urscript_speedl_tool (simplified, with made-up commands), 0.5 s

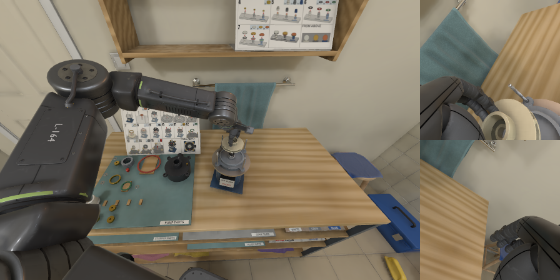R 478 228 146, 0 100 0, 31 0 95, 81, tips 13 -10 103, 18 89 104, 3 90 105, -11 90 102, -24 88 86. L 88 358 398, 0 100 0, -46 0 -89, 33, tips 14 -15 104, 20 -61 105, 6 -61 105, -9 -36 47, -18 -35 42. Base. Head 18 42. Camera 610, 0 67 74, 100 0 0

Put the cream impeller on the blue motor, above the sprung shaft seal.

right: speedl(in_tool([0.000, 0.000, 0.000, 0.00, 0.00, 0.00]), a=5)
right: rq_move(0)
right: set_thumb([0.000, 0.000, 0.000])
right: set_index([0.000, 0.000, 0.000])
right: set_middle([0.000, 0.000, 0.000])
right: set_ring([0.000, 0.000, 0.000])
right: set_little([0.000, 0.000, 0.000])
left: speedl(in_tool([0.004, -0.002, 0.024, 0.01, -0.01, 0.00]), a=5)
left: rq_move(197)
left: set_thumb([0.000, 0.000, 0.000])
left: set_index([0.000, 0.000, 0.000])
left: set_middle([0.000, 0.000, 0.000])
left: set_ring([0.000, 0.000, 0.000])
left: set_little([0.000, 0.000, 0.000])
set_base([0.000, 0.000, 0.000])
set_head([0.00, 0.00])
